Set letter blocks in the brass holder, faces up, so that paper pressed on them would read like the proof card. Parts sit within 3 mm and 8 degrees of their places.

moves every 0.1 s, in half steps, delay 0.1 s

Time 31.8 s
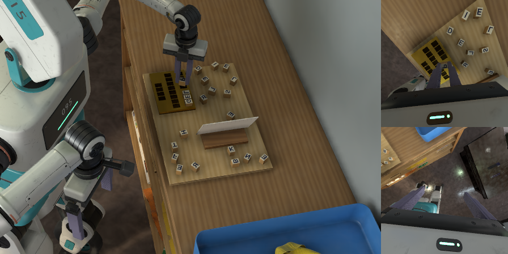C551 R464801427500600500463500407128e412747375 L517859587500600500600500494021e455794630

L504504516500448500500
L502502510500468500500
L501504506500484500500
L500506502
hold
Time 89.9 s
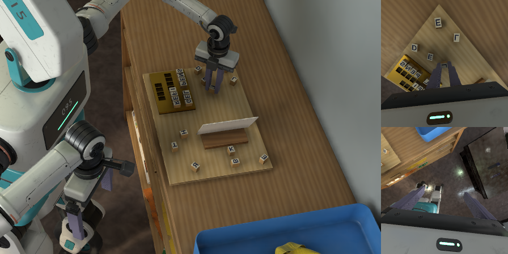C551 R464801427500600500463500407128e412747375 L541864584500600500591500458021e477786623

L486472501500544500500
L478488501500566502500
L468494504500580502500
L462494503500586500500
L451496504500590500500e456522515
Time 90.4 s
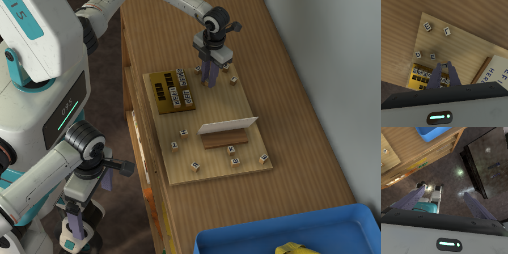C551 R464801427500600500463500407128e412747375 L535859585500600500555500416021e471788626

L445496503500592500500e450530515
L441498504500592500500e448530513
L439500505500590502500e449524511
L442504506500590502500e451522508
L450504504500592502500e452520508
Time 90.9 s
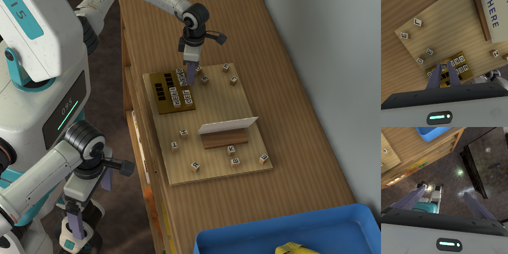C551 R464801427500600500464500407128e412747375 L521858586500600500480500402021e459794629

L458506504500592502500e464516503
L466506502500590500500e466510502
L471506501500584500500e473506501
L478504501500572502500e484506500
L486502501500552502500
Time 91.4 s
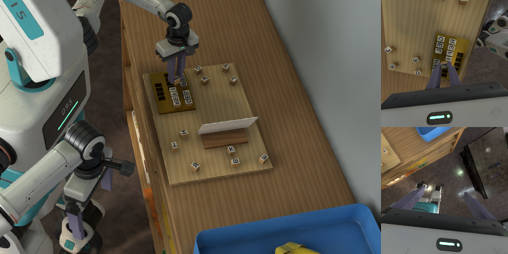C551 R464801427500600500464500407128e412747375 L509859587500600500410500457021e447798630

L492502500500532500500
L496504501500516500500
L500506500
L500506500
hold
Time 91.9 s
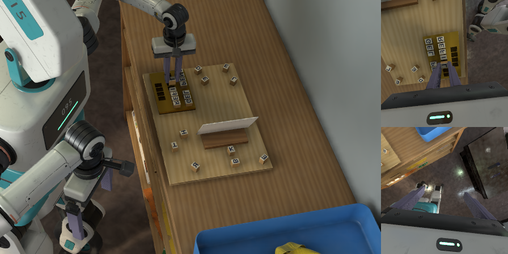C551 R464801427500600500463500407128e412747375 L508861587500600500403500477021e446798630

L500500500
hold
hold
L500510500
L500520500
L500522500
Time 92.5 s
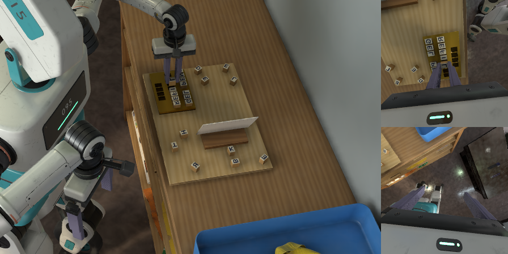C551 R464801427500600500463500407128e412747375 L508862587500600500403500477021e446798630

L502518500
L500514500
L500512500
L500512500
L500510500
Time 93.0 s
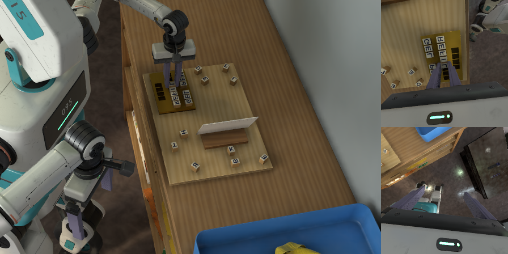C551 R464801427500600500463500407128e412747375 L508867587500600500403500477021e446797630

L500506500
hold
hold
L500500500500500500510
L500500500500500500505
hold
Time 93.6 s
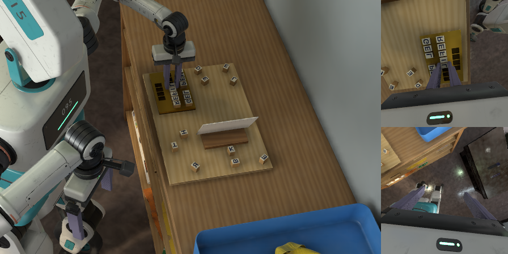C551 R464801427500600500463500407128e412747375 L508868587500600500403500477021e446797630

hold
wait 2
L500500500500500500503
hold
L500498500
L500484500
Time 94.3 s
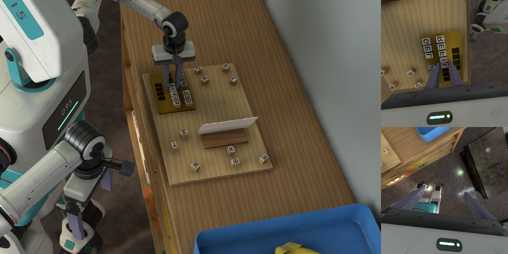C551 R464801427500600500463500407128e412747375 L508868587500600500403500477026e446797630

L500472500e500510498
L504476499e502508500
L511486501500496500500
L526490506500490500500
L546490509500484500500
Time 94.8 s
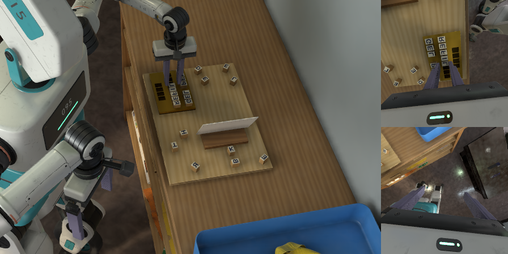C551 R464801427500600500463500407128e412747375 L510863588500600500403500475029e449798630

L572490515500474500500
L596490519500464500500
L609492522500456500500
L613496523500450500500
L611502524500450498500
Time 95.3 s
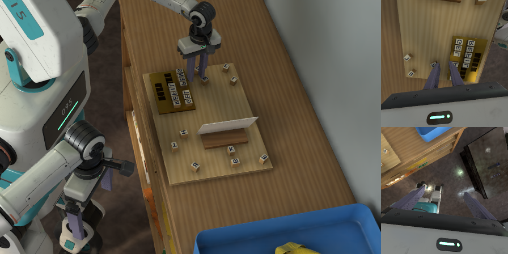C551 R464801427500600500464500407128e412747375 L533860592499600500416499445029e470789626

L607508523501452498500
L589512519501460498500
L572512515501470498500e557476463
L548510511501480498500
L531504507501488498500
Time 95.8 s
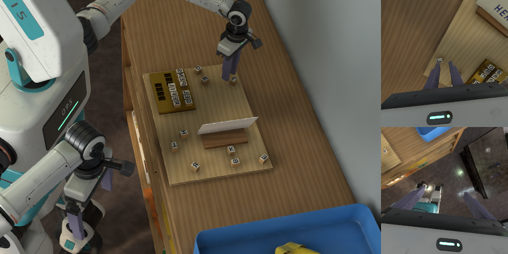C551 R464801427500600500464500407128e412747375 L558862597499600500442499418029e488781616

L512508505
L502508501
hold
hold
hold
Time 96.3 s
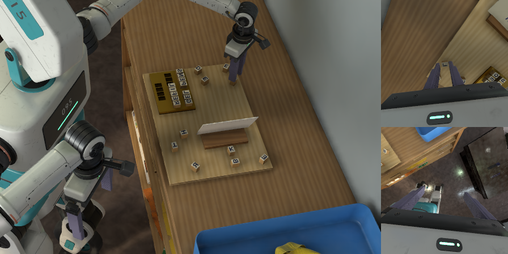C551 R464801427500600500463500407128e412747375 L560864598500600500445500416029e489781615

L500508498
L500516498
L500522498
L500522500500500500483
L500514500
